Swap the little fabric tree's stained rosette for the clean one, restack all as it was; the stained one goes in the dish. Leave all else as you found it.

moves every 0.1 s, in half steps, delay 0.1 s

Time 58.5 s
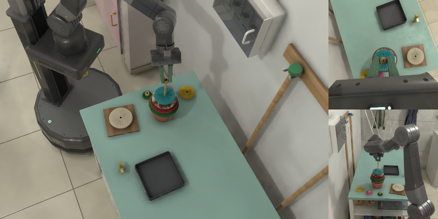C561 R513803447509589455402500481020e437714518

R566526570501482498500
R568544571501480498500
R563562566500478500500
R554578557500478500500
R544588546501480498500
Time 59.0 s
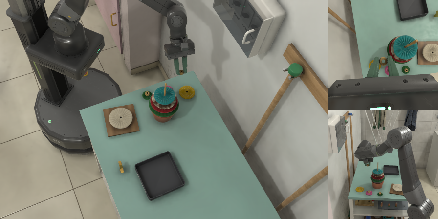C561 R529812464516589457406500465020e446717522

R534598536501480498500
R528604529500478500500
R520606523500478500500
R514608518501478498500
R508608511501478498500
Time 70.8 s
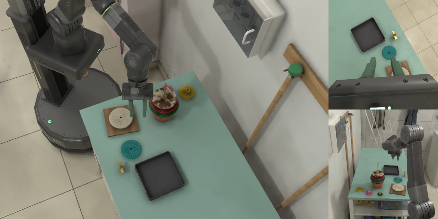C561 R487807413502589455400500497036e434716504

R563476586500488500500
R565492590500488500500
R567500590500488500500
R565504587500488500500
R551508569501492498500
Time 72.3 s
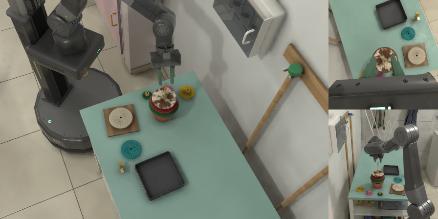C561 R512806446508589455402501483036e437714517

R497568501
R497572501
R497570501
R499564502
R499548502500498500500
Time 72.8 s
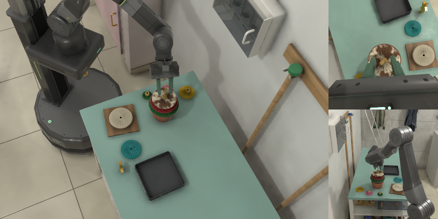C561 R512825446508589455402500483036e445718514

R497530501
R497514501
R497506501
hold
hold
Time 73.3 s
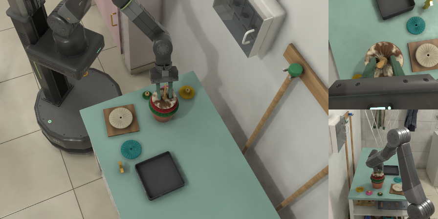C561 R512832446508589455402500482036e449720512

R499498502500500500481
hold
hold
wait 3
R497480501
R497460501
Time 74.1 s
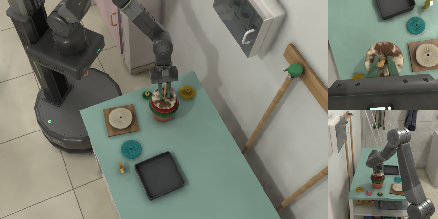C561 R512832446508589455402500482020e449720512

R499434502
R499416502
R497408501
R497410501
R500428500
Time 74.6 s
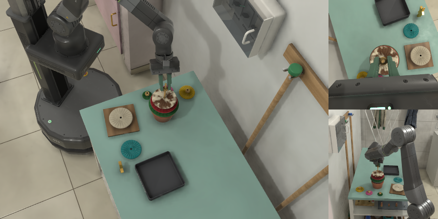C561 R512814446509589455402500482020e441715516

R499450502
R499474502
R497490501
hold
hold
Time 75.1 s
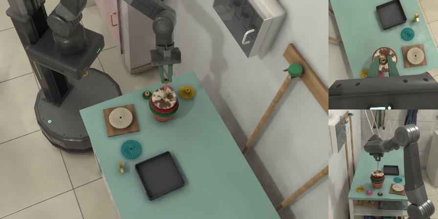C561 R512802446508589456402500482020e436713518

R485500484500504500500
R469500463500506500500
R450506438500508500500
R438512421498510499500
R432522416498512499500
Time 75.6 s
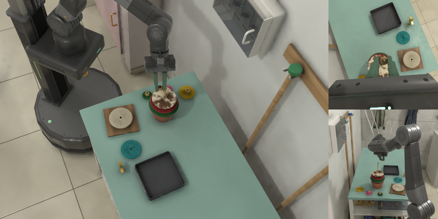C561 R505804436506589455401500487020e435714515

R432532416500512500500
R434546421500514500500
R440558426499514502500
R447570434499510502500
R455582442498506499500
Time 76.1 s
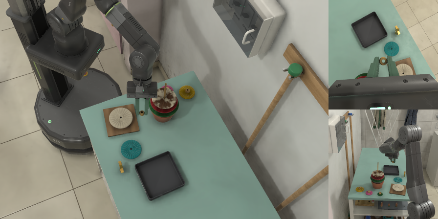C561 R488816414501589455400500498020e437717503

R460590454
R468596465
R476602473
R484606479
R488606488
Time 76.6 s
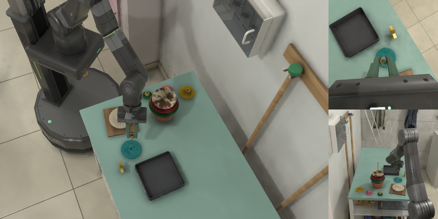C561 R480842402500589455400500500020e443726488

R492602494500500500500
R494582499
R497556501
R499526502
R499508502500500500516
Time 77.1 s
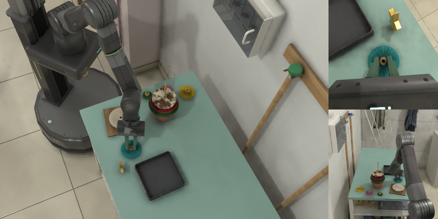C561 R478865401500589455400500500020e451739475

R499500502
hold
hold
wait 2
R498478504
R498452504498500499540
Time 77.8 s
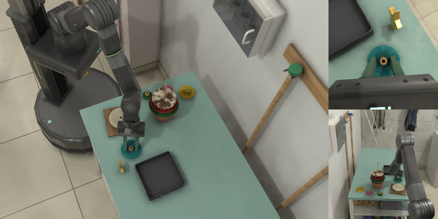C561 R478865401500589455400500500036e451740474

R500422504498500499540
R502402505500500500540
R506392510500500500540
R508390511500500500540
R509390513500500500540
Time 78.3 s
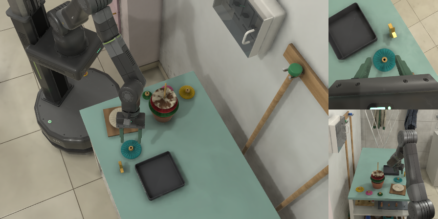C561 R479844402500589454400501500070e445729485

R511390519
R516394526
R522398533
R531404542499496502500
R539414552500490500500
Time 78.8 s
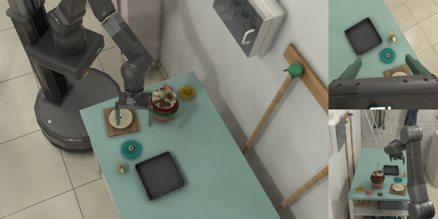C561 R483816407500589454400501500110e436718499

R550436566500488500500
R558456577500488500500
R565478585500488500500
R566494588500488500500
R566502588500488500500
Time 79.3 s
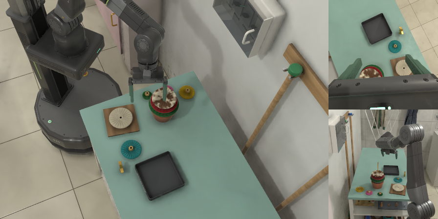C561 R497801426505589454401500490110e433713511

R562504583502488501500
R548508566
R532510544501498498500
R515506523
hold
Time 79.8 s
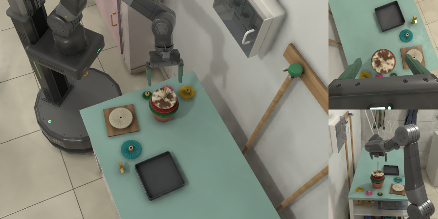C561 R511802445508589455402500483110e436714517

hold
hold
hold
R498514499
R498530499
R497552501
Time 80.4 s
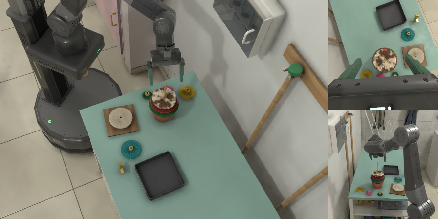C561 R512804446508589455402500482110e437714517

R497568501
R499576502
R499578502
R497578501
R497572501
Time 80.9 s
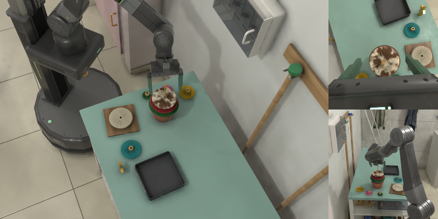C561 R512822446508589455402500483110e445718514

R497554501
R497534501
R497518501
hold
hold
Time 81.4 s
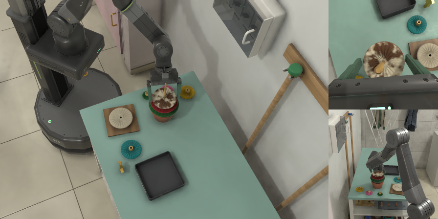C561 R512835445508589455402500483110e451722511

R499500502500500500470
hold
hold
hold
hold
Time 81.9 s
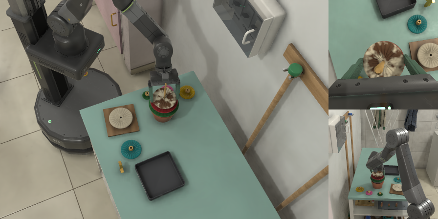C561 R512835446508589455402500483096e452722511

hold
hold
hold
hold
hold
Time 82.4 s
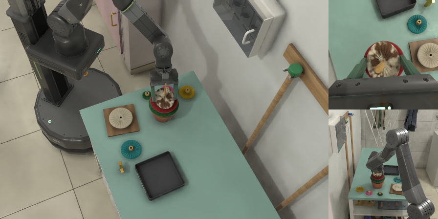C561 R512835446508589455402500483081e452722511

R497478501
R498454499
R497428501
R499410502
R499402502
R500404500
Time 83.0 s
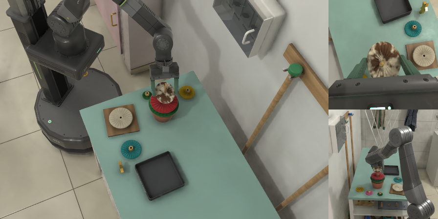C561 R512822446508589455402500482081e444718514

R498422499
R497446501
R499472502
R499490502
hold
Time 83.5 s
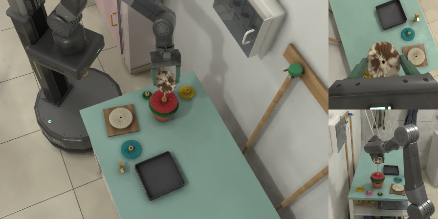C561 R512804446508589455402500482081e437714517

hold
R497500479
R494500453
R494500421
R493498401
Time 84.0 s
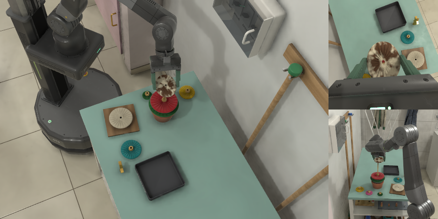C561 R512804439508589455402500482081e438715515

R491498391
R490500388
R490506388
R491512391
R492520394
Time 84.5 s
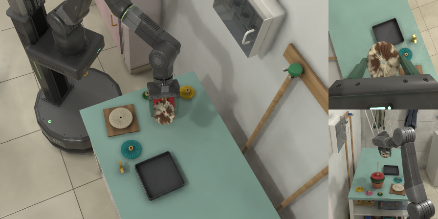C561 R510805409508589456402500482081e445722500

R492530396
R493544401
R494556408
R493572423
R494586439
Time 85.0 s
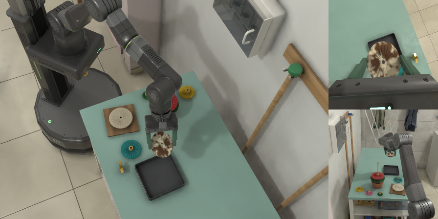C561 R509817381508589456402500482081e453736481

R497598461
R498606477
R500608491
R498604499
R499582502
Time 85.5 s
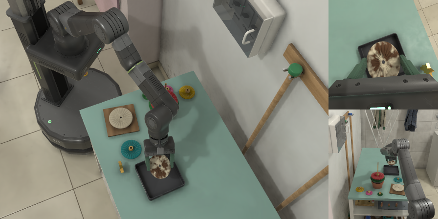C561 R509846373508589455402500482081e459751469

R498558504
R498528504
hold
hold
hold
hold
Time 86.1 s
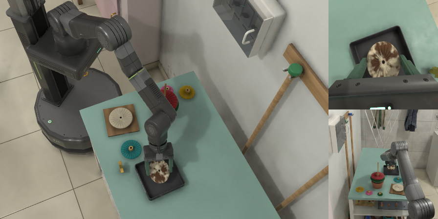C561 R509856373508589455402500482081e462757466

hold
R501496503
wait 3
R502516496
R504536491
R503546493
R500540500
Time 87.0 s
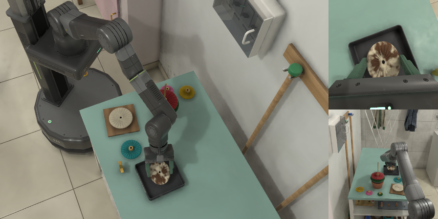C561 R510860372508589455402500482081e463760465

R496526503
R499510502500498500523
hold
hold
hold
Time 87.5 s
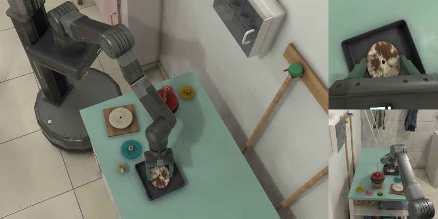C561 R510867371508589456402500482081e464764463

hold
hold
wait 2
R498480504
R495460506
R482450527
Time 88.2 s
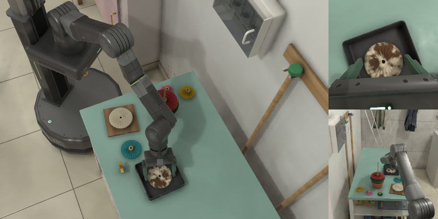C561 R510864371508589456402500482104e464763463

R469452550500502500506
R454462571500504500500
R444474584500508500500
R440484591500510500500
R440490591500510500500
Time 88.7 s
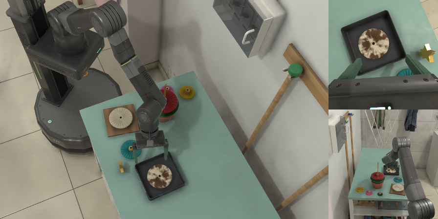C561 R498855387507589455401500486110e457746473

R440496591500510500500
R440498591500508500500
R439498593500508500500
R439500593502510501500
R440502591502512501500
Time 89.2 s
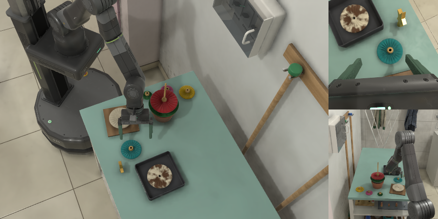C561 R482854411503589454400500494110e449731484

R441502589500512500500
R442502587500508500500
R446504578
R463508553
R479510530
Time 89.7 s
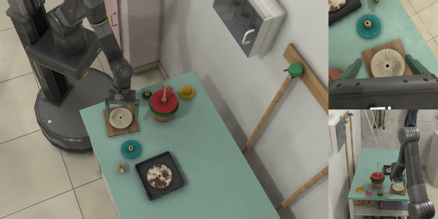C561 R467855433500589454400500501110e441723492

R491506514
hold
hold
R500500500
R500502500
R500512500500502500500
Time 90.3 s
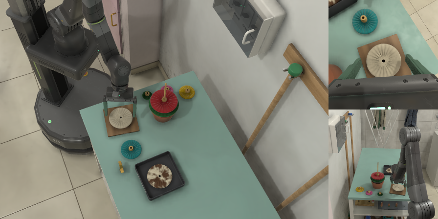C561 R465856436500589454400500501110e440722493

R500524500
R500528500
R499524502
R499516502
hold
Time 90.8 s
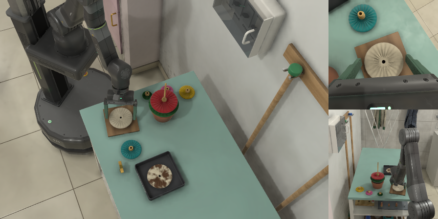C561 R465862435499589454400500502110e442726488

hold
R499498502
R499500502500500500472
hold
hold
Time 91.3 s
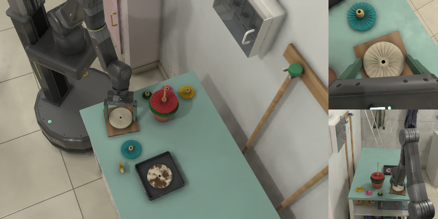C561 R465863435499589455400500502110e442727486

hold
hold
hold
hold
hold
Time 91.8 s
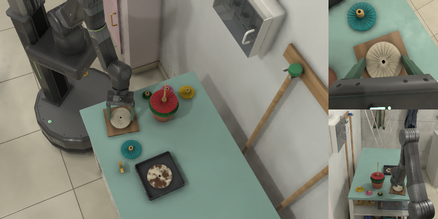C561 R465863435499589455400500502088e442727486

hold
hold
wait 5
R498500499
hold
hold
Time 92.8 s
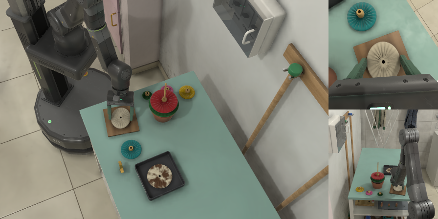C561 R465863435499589455400500502083e442727486

R499500502
hold
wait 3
R499478502
R500452500
R502420501
